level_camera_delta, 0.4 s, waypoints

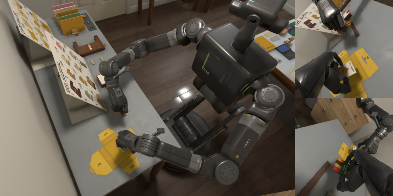R -74 863 477, -19 97 -16, 64 0 -77, 24, tips 16 20 107, 17 74 107, 6 45 63, -10 42 56, -22 42 51. L -21 878 293, -13 98 -12, 69 0 -72, 24, tips 17 -20 107, 17 -74 108, 6 -45 63, -10 -43 56, -22 -41 51. Base. Camera 1738, 7 84 54, 100 -9 0

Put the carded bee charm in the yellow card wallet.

R500500499500500500485t501506499i501495499m500500500r500500500l501499501 L466522509504502495485t501492498i501507498m500500500r500500500l500500500 B500500500
